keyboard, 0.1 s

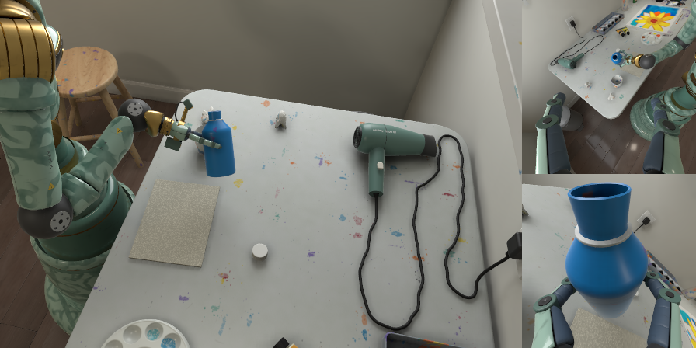R -78 662 584, 94 31 -15, 10 -66 -74, 54, tips 0 -33 96, 0 31 97. L -234 371 910, 44 59 -67, -89 19 -42, 83, tips 0 50 96, 0 -49 97. Camera 787, 2 79 61, 100 -2 0

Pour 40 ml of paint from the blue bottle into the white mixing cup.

R> a2 f3 w4 k4 q1 l1 x15
